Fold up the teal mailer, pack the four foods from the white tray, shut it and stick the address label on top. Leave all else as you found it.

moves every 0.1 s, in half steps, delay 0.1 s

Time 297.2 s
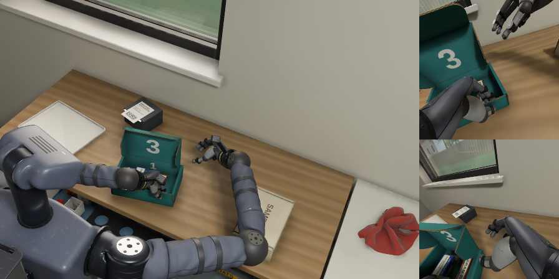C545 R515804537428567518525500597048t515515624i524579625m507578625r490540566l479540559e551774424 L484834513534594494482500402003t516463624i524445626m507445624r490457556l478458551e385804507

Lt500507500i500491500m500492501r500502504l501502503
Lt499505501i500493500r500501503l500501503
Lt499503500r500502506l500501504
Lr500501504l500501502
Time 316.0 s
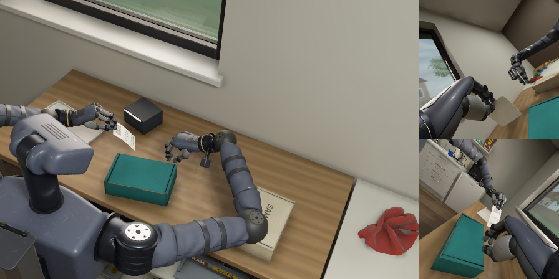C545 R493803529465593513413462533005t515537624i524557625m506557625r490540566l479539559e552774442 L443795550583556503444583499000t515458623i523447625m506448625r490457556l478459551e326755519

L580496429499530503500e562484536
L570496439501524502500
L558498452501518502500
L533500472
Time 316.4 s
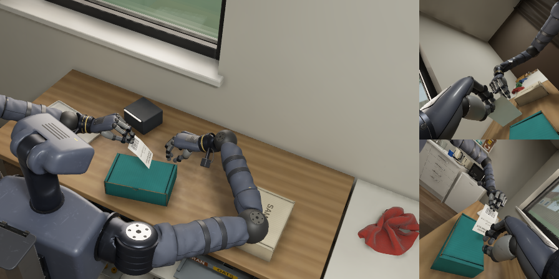C545 R493803528465593513413462533005t515537624i524557625m506557625r490540566l479539559e552774442 L458794536581558487443582509000t515458623i523447625m506448625r490457556l478459551e339753526

hold
hold
L498498501
hold
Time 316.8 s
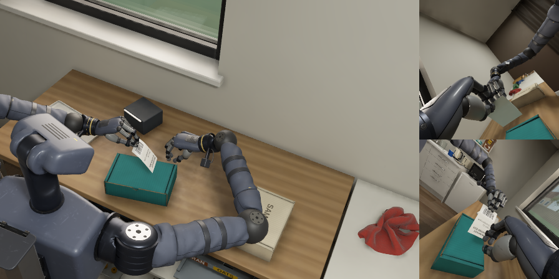C545 R493803529465593513413462533005t515537624i524557625m506557625r490540566l479539559e552774442 L459794535581558487443582509000t515458623i523447625m506448625r490457556l478459551e340753526

Lt499492497
hold
L501500502
hold
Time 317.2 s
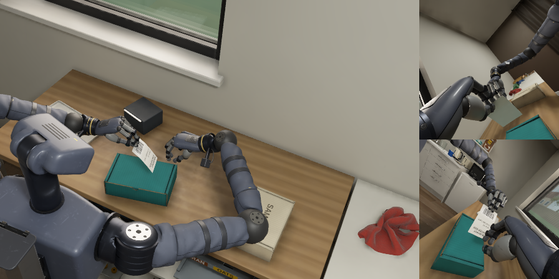C545 R493803529465593513413462533005t515537624i524557625m506557625r490540566l479539559e552774442 L460794535581558487443582509000t515458623i523447625m506448625r490457556l478459551e340753526

hold
hold
R496506501 L518520496500502500500
R490512501 L534542493
R484520503 L528554495
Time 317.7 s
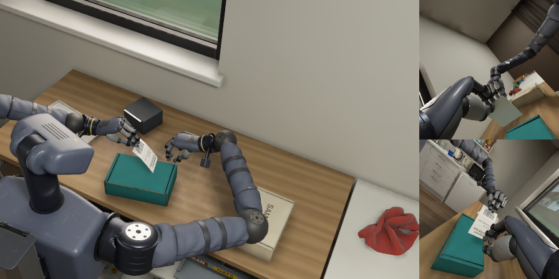C545 R493803529465593513413462533005t515537624i524557625m506557625r490540566l479539559e552775442 L462797534581558486443582510000t515458623i523447625m506448625r490457556l478459551e344756528

R482522504 L508554499
R478524503 L494548500e509524503
R478524503 L488542502
R478524503 L480534504
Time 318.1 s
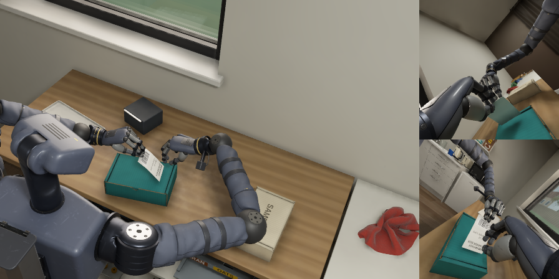C545 R489808529465593513413462533005t515537624i524557625m506557625r490540566l479539559e551777444 L464808534581557486443582510000t514459624i523448624m506449625r490457556l478459551e346762529

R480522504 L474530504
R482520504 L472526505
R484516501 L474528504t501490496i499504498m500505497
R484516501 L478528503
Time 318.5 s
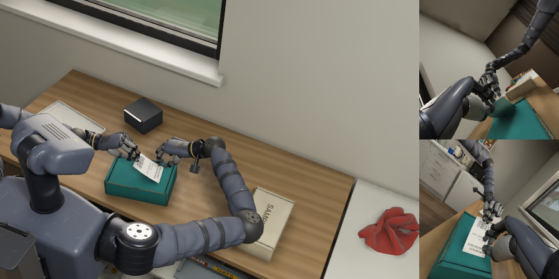C545 R485813530465593513413462533005t515537624i524557625m506557625r490540566l479539559e549779445 L459814535581557486443582510000t514459624i523448624m506449625r490457556l478459551e344765528

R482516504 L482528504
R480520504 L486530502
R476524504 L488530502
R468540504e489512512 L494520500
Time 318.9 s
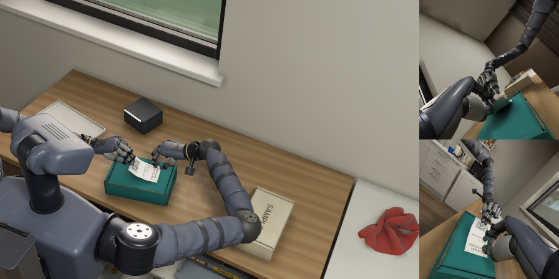C545 R481817531465593513413462533005t515537624i524557625m506557625r490540566l479539559e548782447 L455821536581558486443582510000t514459623i523448624m507448624r490457556l478459551e343768527

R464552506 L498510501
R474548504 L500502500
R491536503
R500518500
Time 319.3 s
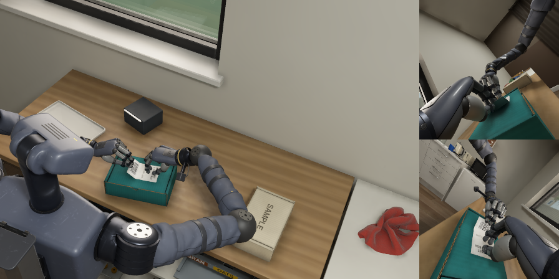C545 R475826532464593513413462533003t516539624i524557625m506557625r490540566l479539559e545785449 L454823536581558486443582510000t514459623i523448624m507448625r490457556l478459551e343769527

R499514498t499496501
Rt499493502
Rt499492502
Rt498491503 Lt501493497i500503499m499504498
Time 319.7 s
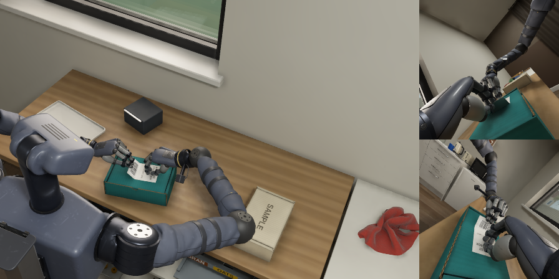C545 R475827532465593513414462533000t516542622i524557625m506557625r490540566l479539559e545786449 L454822536581558486443582510000t514459623i523448624m507448625r490457556l478459551e343769527

Rt498490503 Lt500497499i500501499m500501499
Rt498489503 Lt500501500i500499500m500499500
Rt498488503 Lt500502500i500498500m500498500
Rt498487503 Lt500503500i500496500m500497500
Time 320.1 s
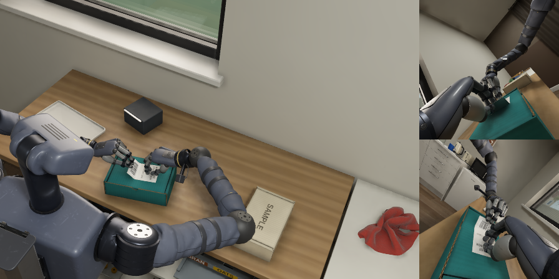C545 R475826532464593513414462533000t515542623i524557625m506557625r490540566l479539559e545786449 L454822536581558486443582510000t514461623i523447624m507447625r490457556l478459551e343769527

Rt498486503 Lt500504500i500496500m500496500
Rt498486504 Li500498500
Rt498485504 Lt501502500
Rt498485504 L499502503t501501500
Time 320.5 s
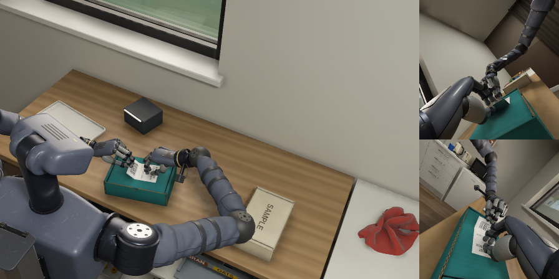C545 R474826532464592513414462533002t515540624i524557625m506557625r490540566l479539559e545785449 L454822536581558486443582510006t513465623i523443624m506443625r490457556l478459551e343769527

Rt498484503 L489502506t501501500
L477502508
Rt498483503 L463498510t501498499
Rt498481503 L449492511
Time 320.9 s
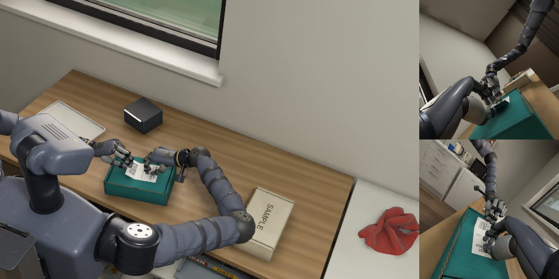C545 R474826532464592513414462533000t515542623i524557625m506557625r490540566l479539559e545786449 L452823536580558486443582510010t514468624i523444624m506443625r490457556l478459551e341768526

Rt498479504 L431478514t500496499e446486476
Rt498476503i500502500m500502500 L420464518t500499499i500496501m500494500r500501502l500501501
R504506499499502496500t498475503 L433462514t500502500i500495501r500501504l500501503
R503500501498502494500t498476502i500504500m500504500 L456466508501500502500t500505501i500493501m500493501e456482475
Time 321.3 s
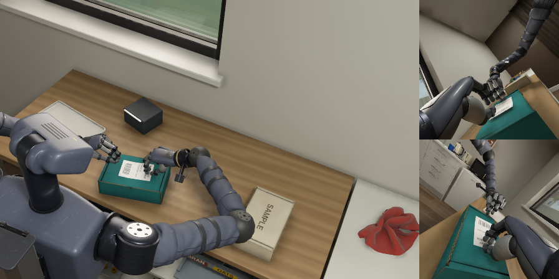C545 R474826532464592513414462533004t515538624i524558625m506558625r490540566l479539559e545785449 L437817539581557487443582510010t515466623i523441624m507440624r490458557l478459552e329764521

R503490501497500491500t499477502 L470468504500498506500t500506501i500494501m500495501r500501506l501501505e457486472
R499484503494500487500t499479501i500505500m500505500 L473468501501496508500t500506501i500494501m500496501e462482475
R494482502496500487500 L474468498501494508500t500506500i500494500m500495500r500501505l500500503e464478474
R492484501496500487500t500501499i500505500m500505500 L475472495501494510500t501503500i500497500m500497500r500500502l500500502e463484470
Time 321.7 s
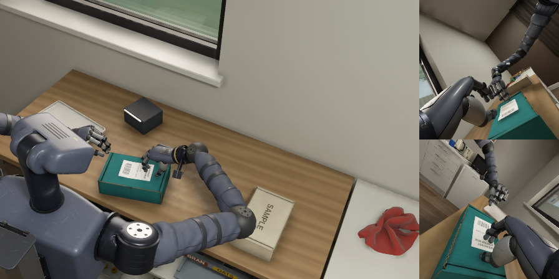C545 R474824533471595511411469534033t514514626i524563625m506563625r490540566l479539559e545780452 L430811540578561488440579509024t514473624i523433626m507433626r490459564l479460557e321760515

R491486499495500485500t501511499 L477470495502492512500t501505500i500495500m500495500r500500502e464482468
R493490498493500485500t501510499i500505500m500505500 L479474494501492515500
R494494496492500484500 L483476493501492515500t500506500i500494500m500494500l500500501
R496496495494500483500t500500499i500505500m500505500 L487480492501492515500t500503500i500497500m500497500
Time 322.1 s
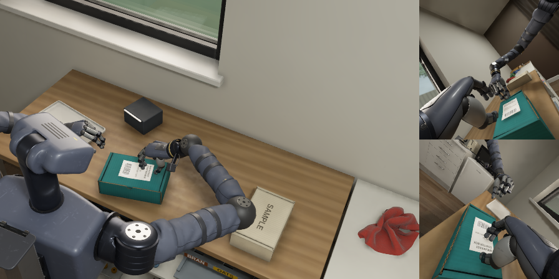C545 R472821532482598507409480535031t515522625i524568625m506568625r490540566l479539559e544774456 L425805539573568493432573506035t515478624i523428626m507428626r490460566l478460559e314756509

R494496496494498483500t500499500m500503500 L489482491500494513500t500506500i500494500m500494500e477490476
R496498495495500485500t500496500i500504500m500504500 L491484492502494512500t500504500i500497500m500497500e483496480
R496498495496500487500i500503500m500503500 L494488494501494510500t500507500i500494500m500494500e486496484
R499500496497500491500 L496492495501494508500e489494487
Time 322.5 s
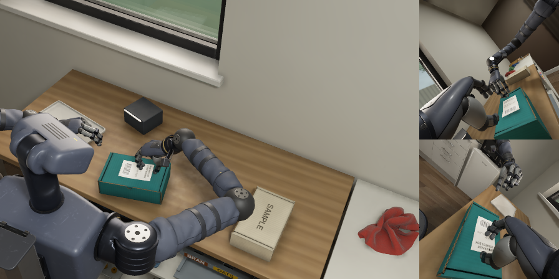C545 R472821531493600503407493536037t515520624i524573625m506573625r490540566l479539559e543770459 L423802538567575498425567503046t515484624i523422625m507422626r490460566l478460559e310754504

R499500498498500494500e496490508
Re497490505
hold
hold
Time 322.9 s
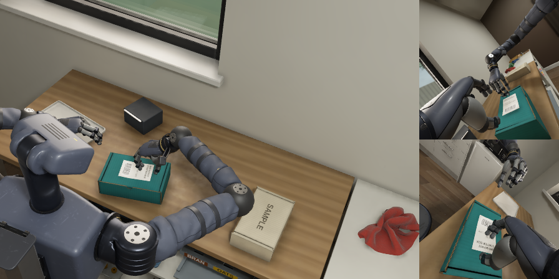C545 R472821531497600501407497536040t515519624i524574625m506575625r490540566l479539559e543768460 L422801537564576499424564501054t515488624i523419625m507418626r490460566l478460559e309753504

hold
hold
L499502498
hold
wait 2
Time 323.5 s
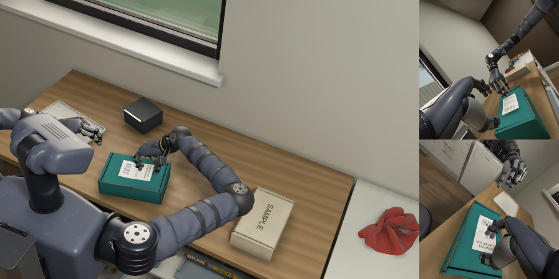C545 R472821531497600501407497536040t515519624i524574625m506575625r490540566l479539559e543768460 L422802537565576499424565501054t515488624i523419625m507418626r490460566l478460559e309753504

R475518495500492500500t500499500i500501500m500501500
R453536492500486500500
R462542494500488500500
R487530498
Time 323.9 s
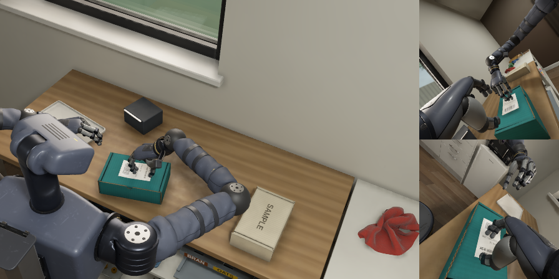C545 R465827530497600501404497529042t515518624i524575625m506576625r490540566l479539559e539772463 L422802537565576499424565501054t515488624i523419625m507418626r490460566l478460559e309753504

R500498500
R502480506
R506476544
R508490575e461496542
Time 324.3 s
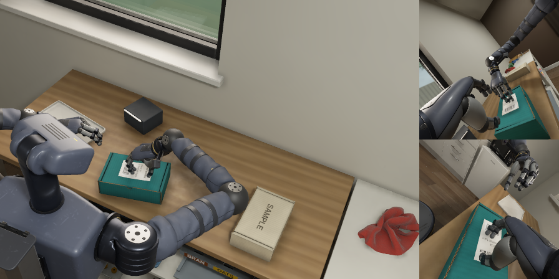C545 R466824533497600501404497529042t515518624i524575625m506576625r490540566l479539559e538771465 L422801537564576499424564501054t515488624i523419625m507418626r490460566l478460559e309753504

R506518563
R504532532
R503524509
R501512497
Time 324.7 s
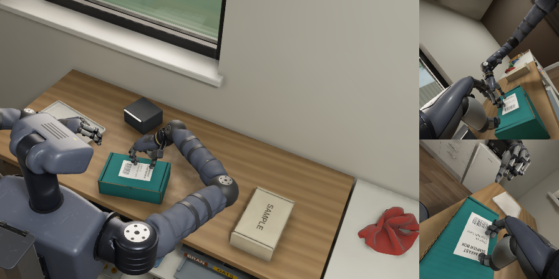C545 R467826542497600501404497529042t517518624i524575625m506576625r490540566l479539559e532773470 L422801537565576499424565502054t515488624i523419625m507418626r490460566l478460559e309753504

R491496486 L501502502
R483486474
R480498473
R486520475
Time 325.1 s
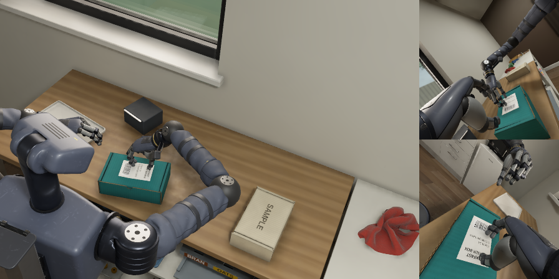C545 R464825538497600501404497529042t515518624i524575625m506576625r490540566l479539559e534772469 L422802537565576499424565501054t515488624i523419625m507418626r490460566l478460559e309753504

R492522484
R496510493
R485496501t504501501
R473484502e491486511
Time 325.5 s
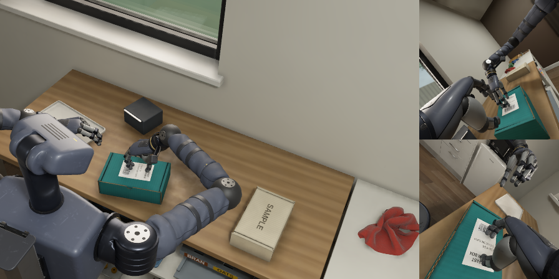C545 R462826536497600501404497529043t514517624i524575625m506576625r490540566l479539559e534772469 L422802537565576499424565501054t515488624i523419625m507418626r490460566l478460559e309753504

R479500501
R491522499 L499498498
R499512498t499500500
R501490504
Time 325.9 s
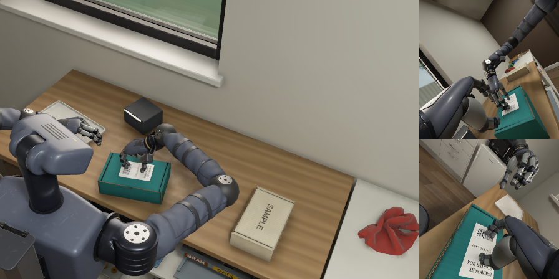C545 R459826536497600501404497529042t515518625i524575625m506576625r490540566l479539559e533772470 L422801536565576499424565502054t515488624i523419625m507418626r490460566l478460559e309753504

R490484527
R478486543
R483512531
R494534513
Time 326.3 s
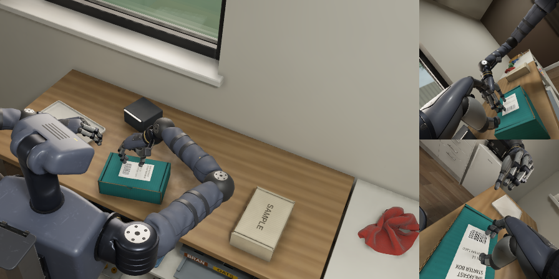C545 R456825543497600501404497529042t515518625i524575625m506576625r490540566l479539559e528772474 L422801537565576499424565501054t515488624i523419625m507418626r490460566l478460559e309753504

R500530500
R503524497
hold
hold
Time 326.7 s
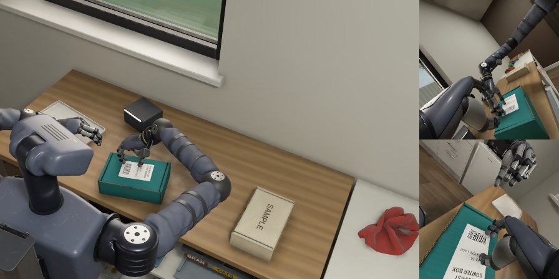C545 R456826543498600502404497529043t515518624i524575625m506575625r490540566l479539559e527773475 L422801536565576499424565502054t515488624i523419625m507418626r490460566l478460559e309753504

R504506499e504496499
R503490495499500503500t500501500
R498484469
R493484441
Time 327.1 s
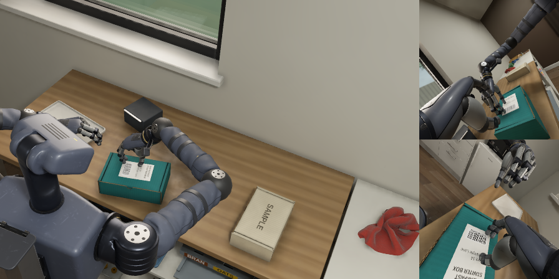C545 R456825541497600500404497529042t515518625i524575625m506576625r490540566l479539559e529771474 L422802537565576499424565501054t515488624i523419625m507418626r490460566l478460559e309754504

R494502437t500499500
R495520453
R498528475
R500518494
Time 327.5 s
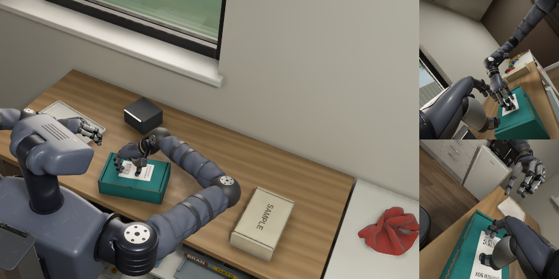C545 R455827531497600501404496529042t514518624i524575625m506576625r490540566l479539559e534772469 L422801537565576499424565501054t515488624i523419625m507418626r490460566l478460559e309753504

R501492497t501500500e504488499
R508462497499500504500t501499500i500501500m500501500
R534430501505504515500
R560420497508506523500t500497500i500504500m500503500
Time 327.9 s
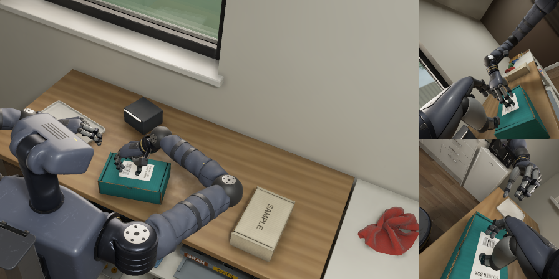C545 R457819530493600502405492530044t515517624i524576625m506576625r490540566l479539559e537769466 L422802537565576499424565501054t515488624i523419625m507418626r490460566l478460559e309754504

R573430493507508521500i500503500
R575444490505506515500t500496500i500504500m500504500
R578456489503506509500t500496500i500504500m500504500e537492446
R582464488501506508500t500496500e534490444
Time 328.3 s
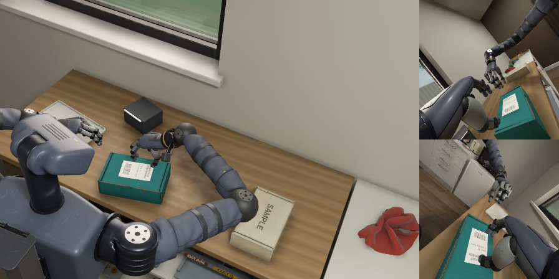C545 R473806529481598508408479534052t515513624i524581625m506581625r490540566l479539559e547769453 L422801537565576499424565501054t515488624i523419625m507418626r490460566l478460559e309753504

R587468484500506506500t500495500i500505500m500505500e532492443
R589472481502506506500i500503500m500503500e528496444
R583478483501504504500t500494500i500505500m500506500e524494450
R575482484501504502500t500497500i500503500m500503500
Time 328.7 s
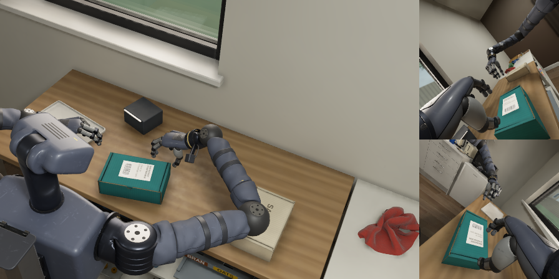C545 R491800525477597510411475538063t515508624i524586625m506586625r490540566l479539559e553767441 L422801537565576499424565501054t515488624i523419625m507418626r490460566l478460559e309753504

R561488488501504502500t500494500i500506500m500506500
R547494491
R527500493
hold
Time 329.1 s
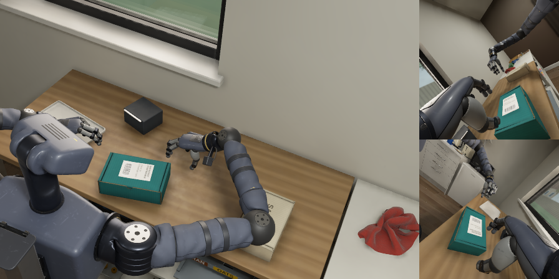C545 R501799523476597511412474539074t514502624i524591625m506591625r490540566l479539559e555767436 L422801537565576499424565501054t515488624i523419625m507418626r490460566l478460559e309754504

hold
hold
hold
hold
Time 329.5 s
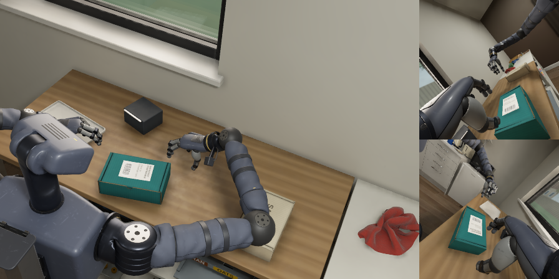C545 R501799523476597510412474539074t514502624i524591625m506591625r490540566l479539559e555767436 L422801537565576499424565501054t515488624i523419625m507418626r490460566l478460559e309754504

hold
hold
hold
hold
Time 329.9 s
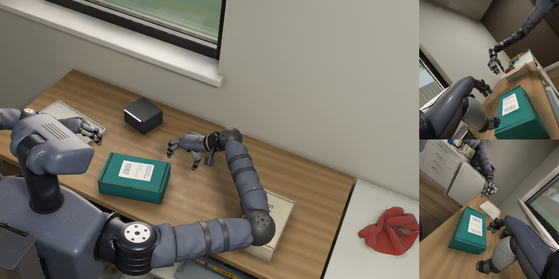C545 R501799523476597510412474539074t514502624i524591625m506591625r490540566l479539559e555767436 L422801537565576499424565501054t515488624i523419625m507418626r490460566l478460559e309754504

hold
hold
hold
hold
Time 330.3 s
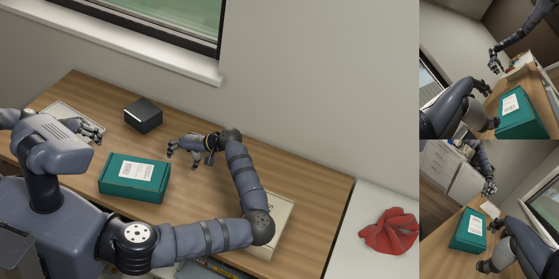C545 R501799523476597510412474539074t514502624i524591625m506591625r490540566l479539559e555767436 L422801537565576499424565501054t515488624i523419625m507418626r490460566l478460559e309754504

done
